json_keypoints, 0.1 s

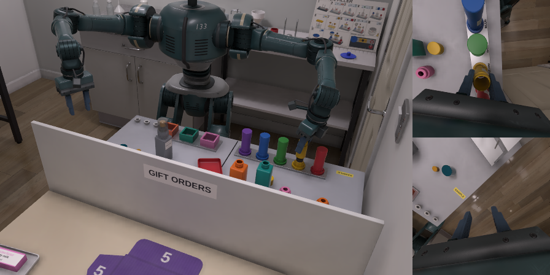R 540 -258 171, 0 0 -100, 78 -63 0, 45. L 448 496 91, -10 -18 -98, -88 47 0, 31. Base. Camera 1509 394 795, -81 -18 -56, -23 97 3
{"right": {"points": [540.4, -257.9, 291.0, 515.1, -237.8, 171.0, 565.5, -278.5, 171.0]}, "left": {"points": [460.1, 517.7, 208.2, 425.7, 508.0, 90.8, 471.0, 483.7, 90.8]}, "base": [0.0, 0.0, 0.000]}

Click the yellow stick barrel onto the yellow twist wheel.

{"right": {"points": [540.3, -258.0, 291.0, 515.0, -237.9, 171.0, 565.4, -278.6, 171.1]}, "left": {"points": [460.1, 517.5, 198.7, 430.5, 505.4, 81.2, 466.3, 486.2, 81.2]}}
